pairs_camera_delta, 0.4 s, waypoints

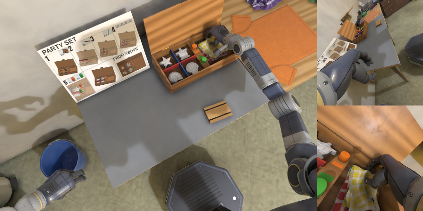R 270 -348 1047, -14 2 99, -44 -90 -5, 25, tips 15 27 124, 24 67 126, 6 67 125, -10 40 65, -21 39 59. L -299 283 725, 10 22 97, -69 72 -9, 29, tips 14 -25 124, 24 -69 125, 7 -69 125, -10 -40 66, -21 -39 59. Base. Camera 946, -1 -32 -95

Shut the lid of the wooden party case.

R: position x=+0 y=-1 z=-7 grip=+2 thumb thumb_x=+0 thumb_y=-1 thumb_z=+0 index index_x=+0 index_y=+1 index_z=+0 middle middle_x=+0 middle_y=+1 middle_z=+0 ring ring_x=+0 ring_y=+0 ring_z=+1 little little_x=+0 little_y=+0 little_z=+0 | L: position x=+0 y=+0 z=+0 grip=+1 thumb thumb_x=+0 thumb_y=+0 thumb_z=+0 index index_x=+0 index_y=+0 index_z=+0 middle middle_x=+0 middle_y=+1 middle_z=+0 ring ring_x=+0 ring_y=+0 ring_z=+0 little little_x=+0 little_y=+0 little_z=+0 | base forward=+0 left=+0 turn_left=+0.0
